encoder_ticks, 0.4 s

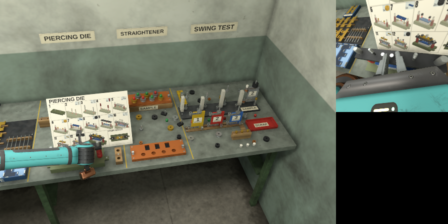R joints 73 14 96 54 84 71, 438 -616 132, 75 33 -58, 40 -92 -1, 20. Base. Camera -640 -883 1300, 73 -13 -67, -15 -99 3
2879,2204,3139,2668,3001,2850,20,0,0,2048

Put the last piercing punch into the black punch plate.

2879,2201,3125,2666,3012,2865,19,0,0,2048
